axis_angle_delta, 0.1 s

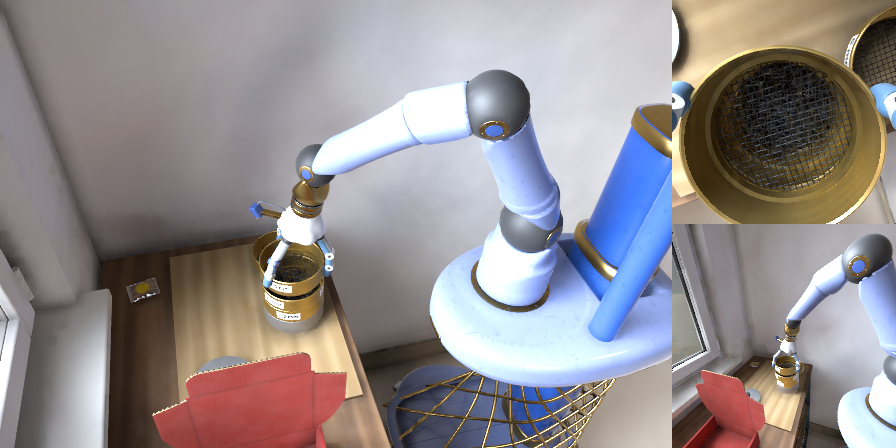R 495 -117 169, 19 -5 -98, -75 -65 -11, 127, tips 0 -73 148, 61 35 148, -62 35 147. Base. Camera 604 665 1005, -18 -71 -68, -97 22 2

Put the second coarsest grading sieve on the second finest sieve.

position: -0.1 0.0 -0.6; rotation: -0.80 -0.60 0.01 0.7; gripper: 11.2; thumb: -0.1 1.3 0.2; index: -1.6 -1.0 0.2; middle: 1.8 -1.4 0.2
